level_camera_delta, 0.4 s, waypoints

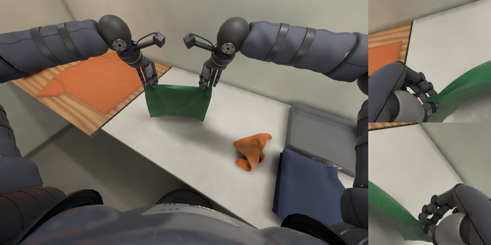R 81 325 412, -13 98 -16, 5 16 99, 0, tips 16 47 121, 27 59 126, 5 62 126, -12 53 121, -28 55 109. L -126 324 421, 12 98 -17, -4 -16 -99, 1, tips 17 -45 122, 21 -62 125, 4 -60 124, -12 -56 122, -28 -58 109. Base. Head 6 54. Camera 564, 0 81 58, 100 0 0

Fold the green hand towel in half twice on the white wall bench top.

R496479462504499500500t503526485i493480491m500489496r500500500l500500500 L497479462504501500499t503475486i499520492m501507497r500500500l500500500 B500500500
